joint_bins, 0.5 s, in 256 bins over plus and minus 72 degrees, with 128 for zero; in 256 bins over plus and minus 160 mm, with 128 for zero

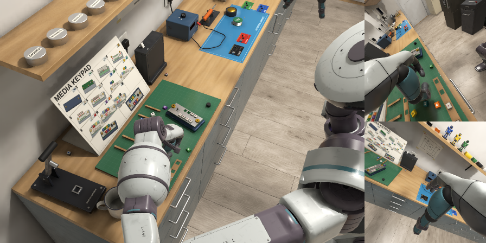R joints 102 132 -47 130 112 -70 12, 327 -561 405, 0 0 -100, 100 -9 0, 119, tips 21 -14 152, 30 130 154, 6 130 155. L joints 109 50 -91 115 99 -58 -32, 595 74 73, 1 8 -100, 4 100 8, 10, tips 24 -37 133, 26 -80 136, 9 -54 93. Torso joints 441. Camera 262 696 1097, 27 -58 -77, -90 -43 1

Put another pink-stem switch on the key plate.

128 128 128 128 128 128 128 255 128 128 128 128 128 128 128 128 128 123 142 127 129 128 130 119 22 128 128 128 128 128 128 128 128 128 128
